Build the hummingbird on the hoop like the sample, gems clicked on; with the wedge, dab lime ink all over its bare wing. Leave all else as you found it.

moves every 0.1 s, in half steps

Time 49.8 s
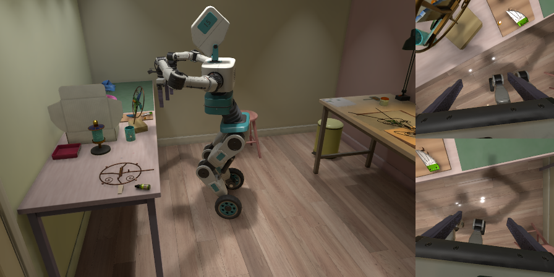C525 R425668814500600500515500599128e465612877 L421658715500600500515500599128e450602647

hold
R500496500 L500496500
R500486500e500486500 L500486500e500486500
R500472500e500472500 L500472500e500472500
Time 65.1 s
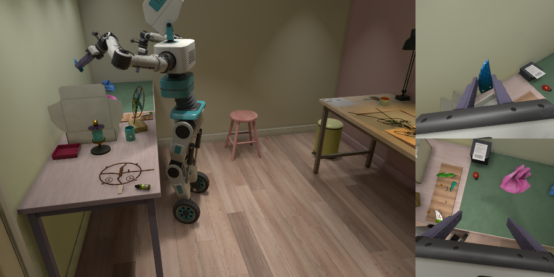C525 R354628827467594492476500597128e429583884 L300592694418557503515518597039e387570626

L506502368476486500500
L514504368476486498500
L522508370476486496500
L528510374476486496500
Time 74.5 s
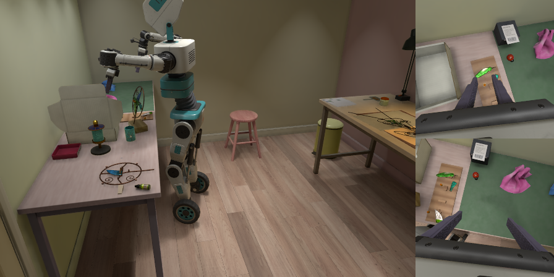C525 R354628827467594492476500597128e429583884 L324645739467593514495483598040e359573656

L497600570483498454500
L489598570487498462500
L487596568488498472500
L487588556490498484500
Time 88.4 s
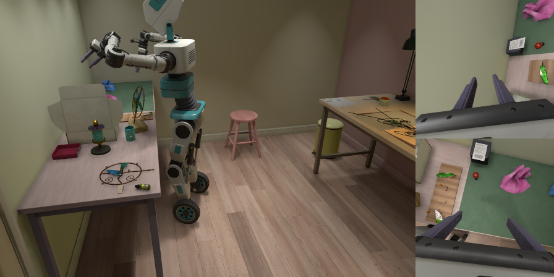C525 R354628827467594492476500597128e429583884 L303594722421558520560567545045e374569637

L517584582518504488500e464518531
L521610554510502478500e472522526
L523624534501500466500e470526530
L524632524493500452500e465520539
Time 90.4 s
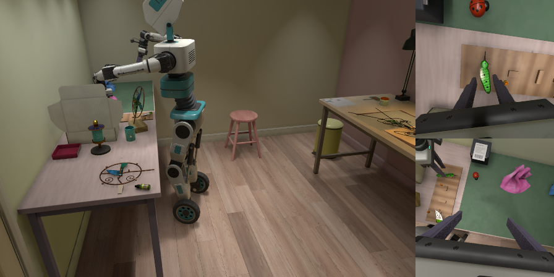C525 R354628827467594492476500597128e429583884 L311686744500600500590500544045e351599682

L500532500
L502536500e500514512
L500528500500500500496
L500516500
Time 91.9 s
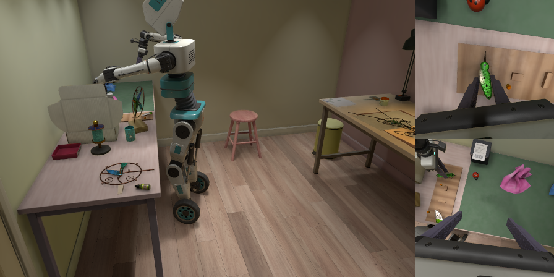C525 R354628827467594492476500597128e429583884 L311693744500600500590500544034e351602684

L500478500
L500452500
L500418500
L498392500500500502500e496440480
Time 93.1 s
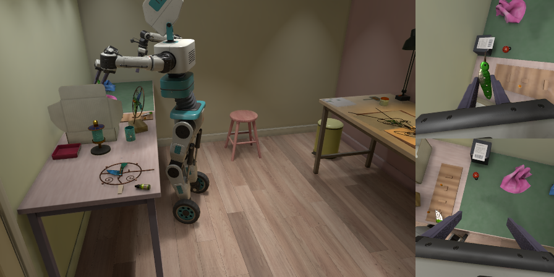C525 R354628827467594492476500597128e429583884 L308627738441578523574540554034e363575648

L481384440529470536500e551492435
L473396426530462524500
L471414408526462514500
L474432392520462506500
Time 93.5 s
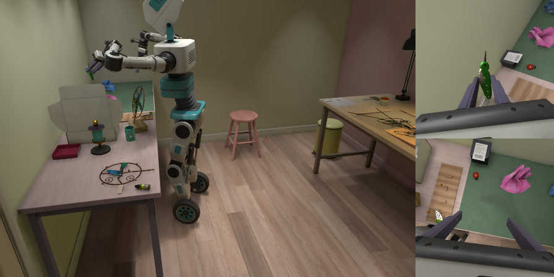C525 R354628827467594492476500597128e429583884 L303604721421558520549539578034e374574635

L480450380514462500500
L486462376512462498500e551502459
L492472372514460498500e553506461
L500480368518456500500e553514465
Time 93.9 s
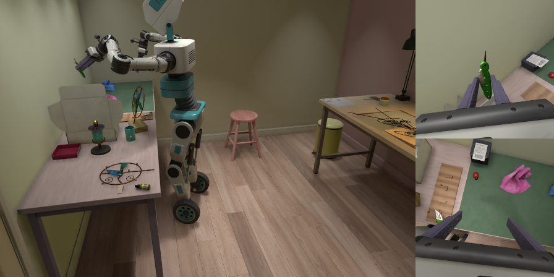C525 R354628827467594492476500597128e429583884 L300595694418557503524529593034e385576626

L506484368516456500500e553518465
L512488368512460500500
L522494368510462500500
L530496368508462502500
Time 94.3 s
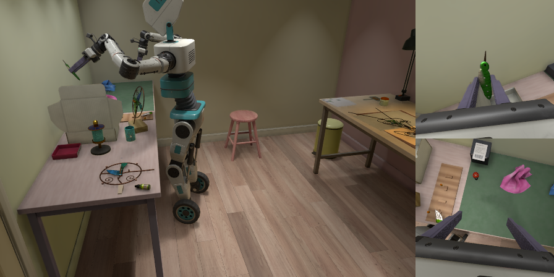C525 R354628827467594492476500597128e429583884 L302592665420558484494518598034e398580619

L536496373506464502500
L542498375504466502500
L552500377504466502500
L558500379504464502500
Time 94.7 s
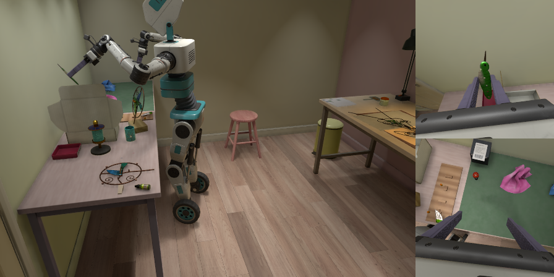C525 R354628827467594492476500597128e429583884 L312591637425557466468513594034e412586614

L566500383504464502500e560530493
L572502387506464504500e558534497
L578504393508462504500
L582508397508462506500
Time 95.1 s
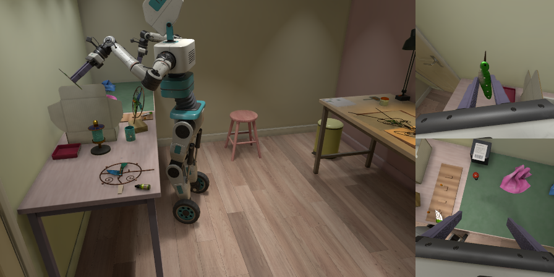C525 R354628827467594492476500597128e429583884 L327592612435558450443507582034e425593613

L587512401510460510500
L593514407512456512500e562534509
L599520413512456514500e560538515
L599530419512456514500e568540517
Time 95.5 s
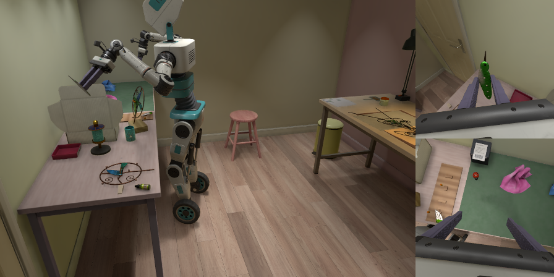C525 R354628827467594492476500597128e429583884 L347595591448557437420495560034e440601615

L599542423512458514500e568538523
L597552429512460512500e566540529
L589570439518460512500e554538531
L577590447528460510500e544538529
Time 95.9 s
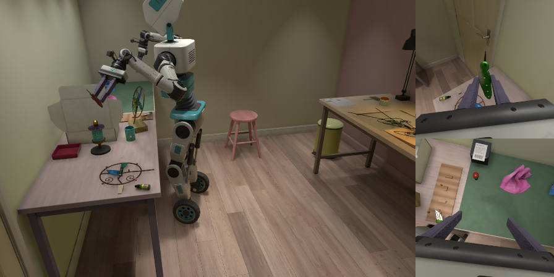C525 R354628827467594492476500597128e429583884 L368607575463560429407480531034e454610621

L561606453538464505500e518524516
L547616459548470497500e498512504
L537624467556480487500e476498490
L528626476560490479500e464484479
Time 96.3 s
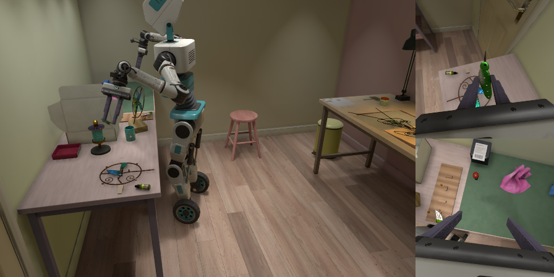C525 R354628827467594492476500597128e429583884 L379633566480583448403478502034e455613622

L520626486560498477500e452482475
L516624494558500479500e442482475
L512624500550500483500e444486481
L506624504538500487500e448494487
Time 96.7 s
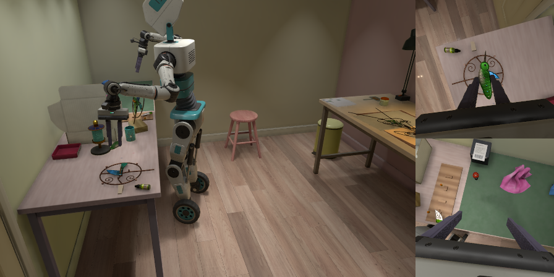C525 R354628827467594492476500597128e429583884 L383660564496599489400495495034e443609617

L504622504522500492506e464508495
L502616502510500496500e478520504
L502592500502500500500
L502562498
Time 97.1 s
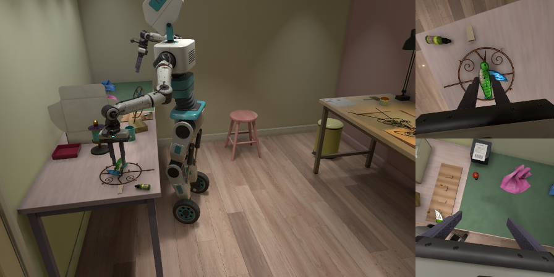C525 R354628827467594492476500597128e429583884 L383685565501600501400501494034e437612617

L500530500
hold
L500500500
hold
hold
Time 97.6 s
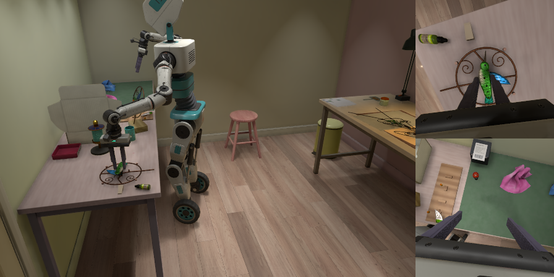C525 R354628827467594492476500597128e429583884 L384689565500600500400500494034e436613617

hold
L500506500
L500514500
L498516500
L500516500
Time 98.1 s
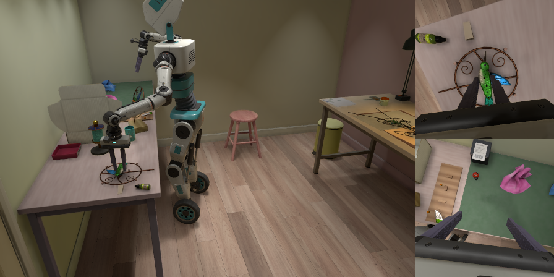C525 R354628827467594492476500597128e429583884 L383691565500600500400500494034e436614618

L500518500
L500520500
L500512500
hold
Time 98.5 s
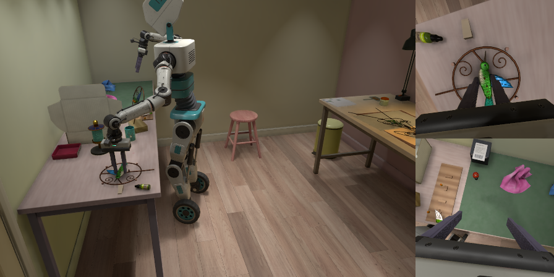C525 R354628827467594492476500597128e429583884 L383695565500600500400500494034e435615618

hold
L500500500500500500510
L500500500500500500508
hold
hold
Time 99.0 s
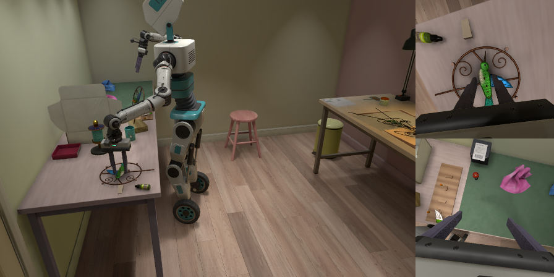C525 R354628827467594492476500597128e429583884 L383695565500600500400500494044e435615618

L502496500
L500478500
L500454502
L498420508
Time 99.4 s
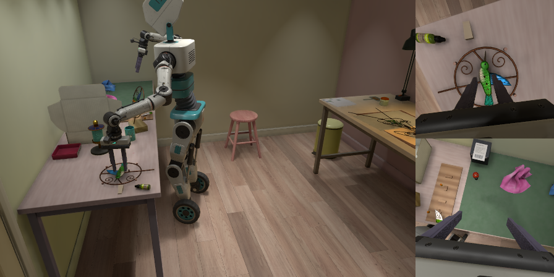C525 R354628827467594492476500597128e429583884 L383690565500600500400500494042e437613617

L500396518500502500500e524482498
L499390538496508500500e534490503
L499394556492516502500e546496509
L497398564482528506500e562490513
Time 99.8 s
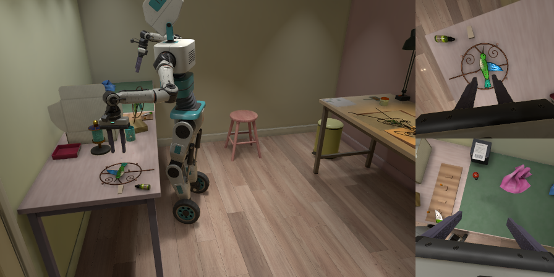C525 R354628827467594492476500597128e429583884 L383666572498600496400499501042e445611618

L495402566470542508508e570476515
L493406566462550505500e574464517
L489408560456552505500e562462517
L483410544452552503500e548476517
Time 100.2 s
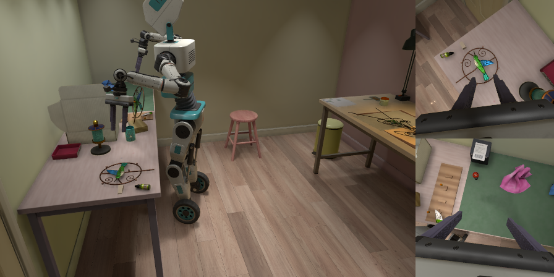C525 R354628827467594492476500597128e429583884 L382645586488595470406499535050e460604622

L476412526450550501500e532488512
L458412499448550499500e512484502
L442410477446548497500e498480494
L430410473448548493500e480476486
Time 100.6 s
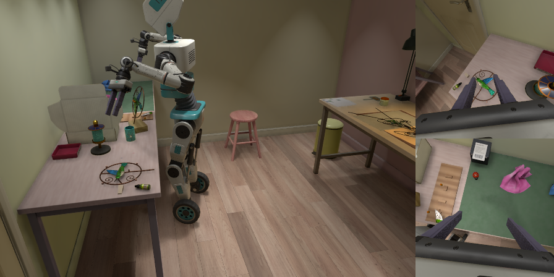C525 R354628827467594492476500597128e429583884 L373625587471577443426520564050e463600623

L424410479450550487500e470472482
L418412495454552481500e460472477
L414416515460554477500
L411428539468552478500
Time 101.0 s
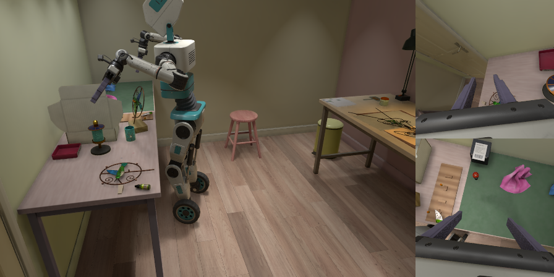C525 R354628827467594492476500597128e429583884 L356606586455560434459552575050e455594618

L409438559474548480500
L407450575482542484500
L407462585488540490500
L411474593492538494500
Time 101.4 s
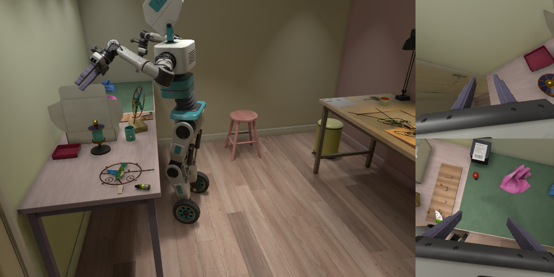C525 R354628827467594492476500597128e429583884 L335595602441558443492566575050e437588613

L415480599494536496500
L418488605496534498500
L424494609498532500500
L432500615498530500500
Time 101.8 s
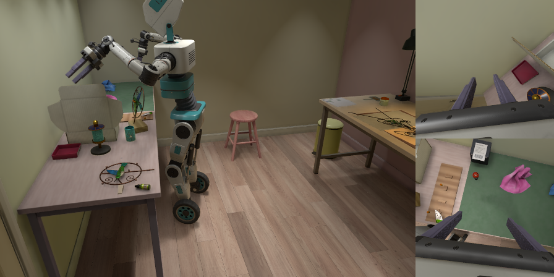C525 R354628827467594492476500597128e429583884 L318592625430558458513568572050e419586613

L438502619500530500500
L446504621502530502500e434492517
L452508623504528502500e438490519
L460510625504528502500e438490523
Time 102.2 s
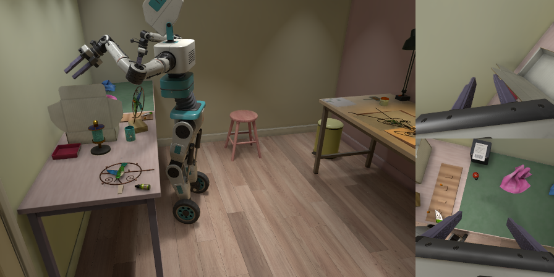C525 R354628827467594492476500597128e429583884 L306593651422557475528568568050e403585617

L466512628504528502500
L474514630506528502500
L482518632506526500500
L490520632506526500500
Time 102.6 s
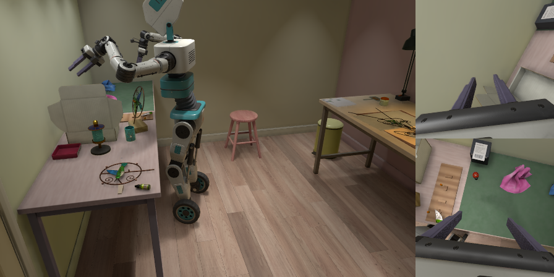C525 R354628827467594492476500597128e429583884 L300596680418557493541566563050e388584623

L496522632506528500500
L506524630506528500500e449500537
L514526628504528500500e449496543
L522528626500530498500
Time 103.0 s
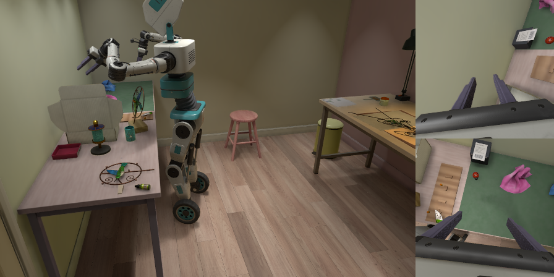C525 R354628827467594492476500597128e429583884 L301601709419557511553564556050e376585632

L530534624494534496500
L540538621492536496500
L550540615490536496500
L560546607486536492500e459504553
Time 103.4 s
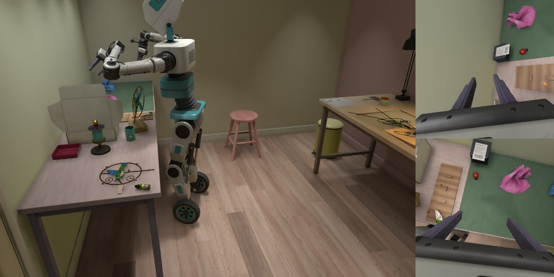C525 R354628827467594492476500597128e429583884 L310609735426561528567565536050e365586644

L570552601484538490500e463498555
L581556589480538488500
L591562573476540484500
L601568556472540480500
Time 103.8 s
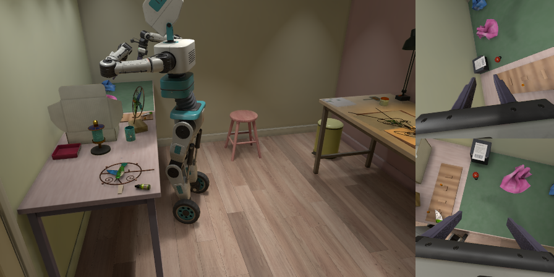C525 R354628827467594492476500597128e429583884 L328622755442573537579561505050e357586657

L607572538468540478500
L612574516466542477500
L614572498466540475500
L614570478466538475500e490504532
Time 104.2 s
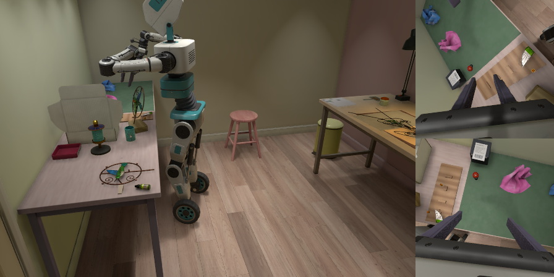C525 R354628827467594492476500597128e429583884 L352638759466589530583543466050e353588667

L612568468466540477500e492506530
L605574466466544477500
L592584475466548477500
L564594505468546480500
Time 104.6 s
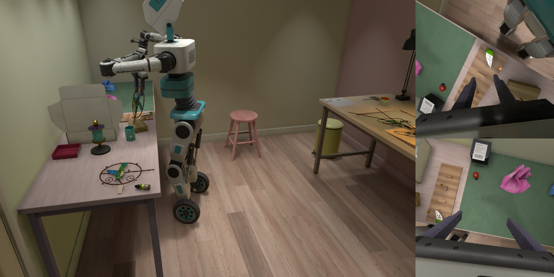C525 R354628827467594492476500597128e429583884 L375654752489599513571517432050e351592675

L535598535472542482500
L515590546482528488500
L503578544494514496500
L500564532500506500500
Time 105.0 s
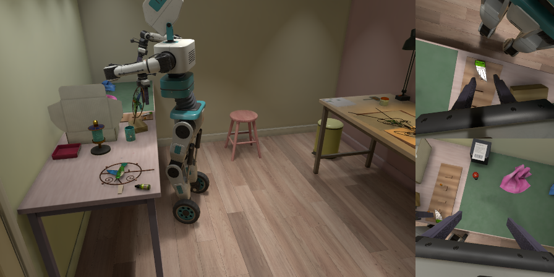C525 R354628827467594492476500597128e429583884 L380674761500600499554500416050e351602692

L498554520
L498546512
L498538506
L498522502
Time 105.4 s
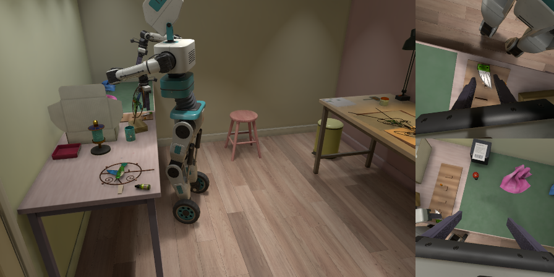C525 R354628827467594492476500597128e429583884 L380685764500600500554500416050e352608695

L500508500
hold
hold
Le498492500
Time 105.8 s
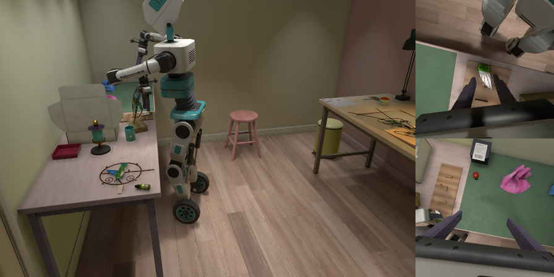C525 R354628827467594492476500597128e429583884 L380686764500600500554500416050e353608695

Le494474506
Le490456510
Le490446514
Le494456514
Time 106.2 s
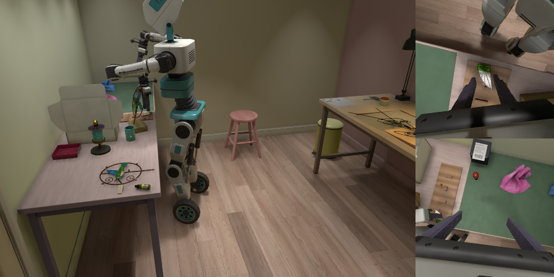C525 R354628827467594492476500597128e429583884 L380686764499600500554500416050e351600697

hold
hold
L500502500
L500516500500500498500
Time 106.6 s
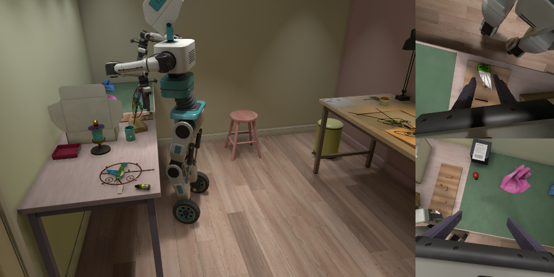C525 R354628827467594492476500597128e429583884 L380686764500600500554500416050e351598698

L502532498
L502536498
L500530500500500500496
L500516500
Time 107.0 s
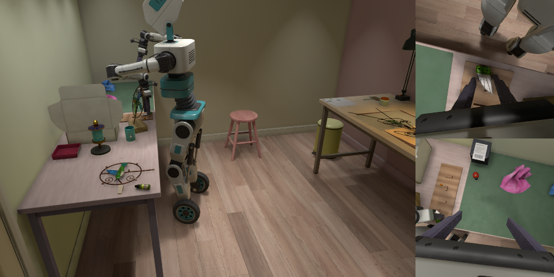C525 R354628827467594492476500597128e429583884 L380693763501600500554499416050e351602698

hold
L500500500
L500500500500500500496
hold
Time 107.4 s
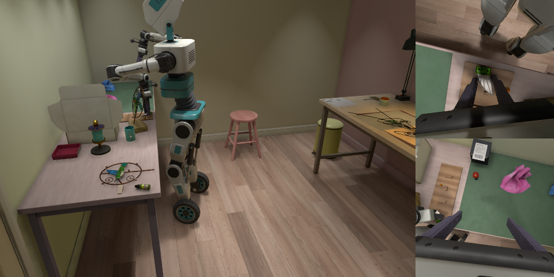C525 R354628827467594492476500597128e429583884 L380694763501600500554499416042e352602698

L500500500500500500496
hold
L500500500500500500496
hold
L500496500500500500496
